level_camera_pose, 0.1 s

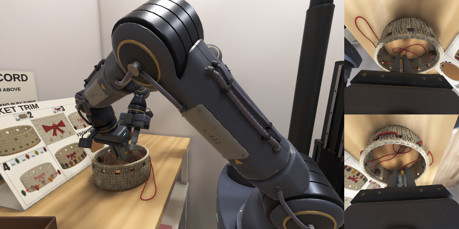R -156 240 589, -16 91 -39, 92 -1 -39, 21. L -173 255 545, 17 91 39, -92 0 39, 7. Base. Camera 347, 0 20 98, 100 -1 0
R461560397484591461592499461021 L457564386517591539408500539007 B500500500

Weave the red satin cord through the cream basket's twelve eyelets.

R461562396484591461592500461021 L457564386517591539408500540000
